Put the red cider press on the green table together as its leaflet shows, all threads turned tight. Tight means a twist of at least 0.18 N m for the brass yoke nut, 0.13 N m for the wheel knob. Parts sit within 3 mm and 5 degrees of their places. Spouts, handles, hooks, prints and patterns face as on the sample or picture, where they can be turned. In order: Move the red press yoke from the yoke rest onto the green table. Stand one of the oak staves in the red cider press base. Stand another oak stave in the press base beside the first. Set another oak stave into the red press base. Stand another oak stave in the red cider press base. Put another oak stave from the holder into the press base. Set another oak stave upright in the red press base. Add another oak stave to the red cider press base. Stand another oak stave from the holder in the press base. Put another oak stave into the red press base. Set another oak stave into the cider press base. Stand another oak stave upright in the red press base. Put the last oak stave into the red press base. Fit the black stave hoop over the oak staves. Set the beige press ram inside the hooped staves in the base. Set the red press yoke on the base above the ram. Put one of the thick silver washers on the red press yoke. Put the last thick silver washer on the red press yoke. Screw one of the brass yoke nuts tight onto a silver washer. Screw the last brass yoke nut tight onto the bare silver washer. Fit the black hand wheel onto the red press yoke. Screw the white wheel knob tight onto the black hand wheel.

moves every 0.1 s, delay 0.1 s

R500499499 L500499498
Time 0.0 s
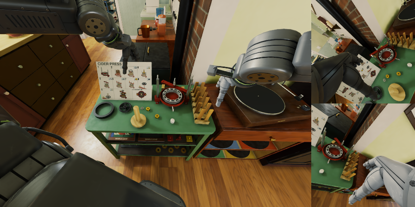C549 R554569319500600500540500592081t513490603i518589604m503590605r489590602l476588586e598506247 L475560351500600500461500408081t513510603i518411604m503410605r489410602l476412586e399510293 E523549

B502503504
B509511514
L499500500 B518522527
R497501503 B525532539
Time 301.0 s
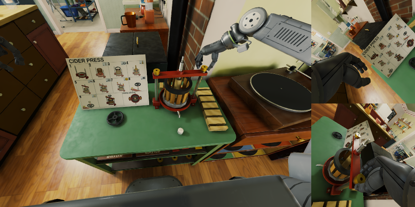C551 R553575361500600500409500543032t512515605i518561606m503560605r489555602l477556592e608538288 L389550328500600500489500401020t512477605i520445606m505444605r492467556l482467550e369541241 E494552

R485501493t501497499r500509500l500509500
R483500494
R483500498t502503500
R485500505t501505500e490495510
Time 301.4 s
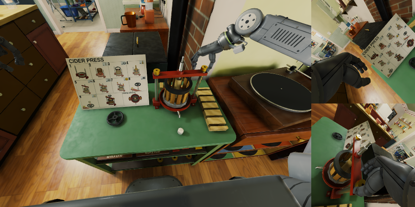C551 R549575359500600500409500543047t512507604i518567606m503566605r489566602l477568592e608538288 L389550328500600500489500401020t512477605i520445606m505444605r492467556l482467550e369541241 E494552

R489500511t500507500
R495500515t499508500
R501500516t496507500
R508500515t492506500
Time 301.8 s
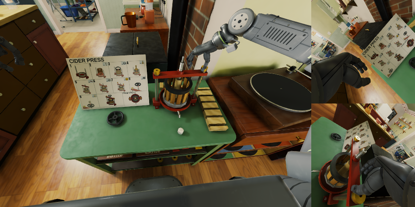C551 R545575362500600500410500543044t519510604i518567606m503566605r489566602l477568592e605537291 L389550328500600500489500401020t512477605i520445606m505444605r492467556l482467550e369541242 E494552

R513501511t490501500
R517501506t490497500
R518501499t492492501
R517501493t496489501
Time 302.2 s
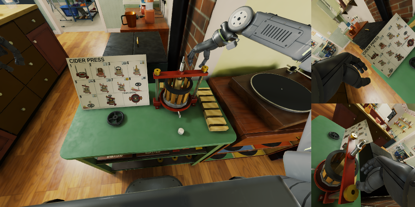C551 R548575366500600500410500543031t512523603i518567606m503566605r489567602l477568592e604537293 L389551328500600500489500401020t512477605i520445606m505444605r492467556l482467550e370541241 E494552

R513500488t500487501
R508500485t503488501
R502499483t507490501
R496499484t509495501
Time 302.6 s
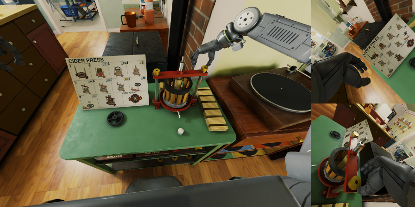C551 R551575364500600500409500542040t504514604i518567606m503566605r489567602l477568592e606538289 L389550328500600500489500401020t512477605i520445606m505444605r492467556l482467550e369541241 E494552

R491499487t509499501
R486500491t507502500
R485500498t505504500e494493505
R485500505t503506500e490494510
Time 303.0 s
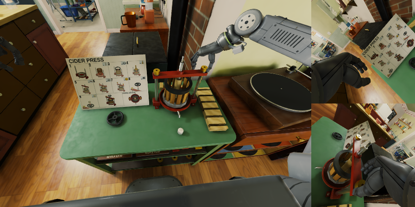C551 R549575360500600500409500543049t513505605i518567606m503566605r489567602l477568592e608538288 L389550328500600500489500401020t512477605i520445606m505444605r492467556l482467550e369541241 E494552

R489499510t501506500
R495499514t499507500
R501500515t496507500
R507500514t493505500
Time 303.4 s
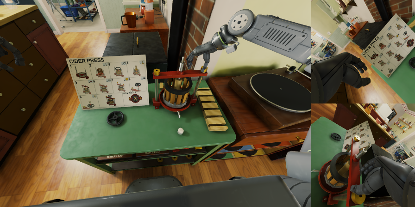C551 R545576362500600500410500543045t520510605i518567606m503566605r489567602l477568592e605537291 L389551328500600500489500401020t512477605i520445606m505444605r492467556l482467550e369542241 E494552

R513501511t491501500
R517501507t490497500
R519501500t489493500
R518501494t492488501
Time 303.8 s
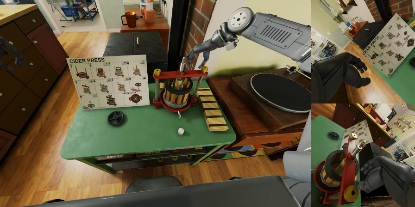C551 R547575366500600500410500543031t516523603i518567606m503566605r489567602l477568592e604537293 L389551328500600500489500401020t512477605i520445606m505444605r492467556l482467550e370542241 E494552

R514501488t496485501
R509500484t500485501
R502500483t505488501
R496500483t507493501
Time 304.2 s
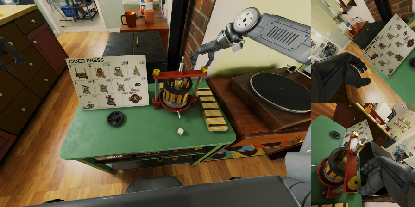C551 R551576364500600500409500542042t504512604i518567606m503566605r489567602l477568592e606538290 L389551328500600500489500401020t512477605i520445606m505444605r492467556l482467550e369542240 E494552

R490500486t508497501
R485500488t507501501
R485500491t505504500
Rt502507500
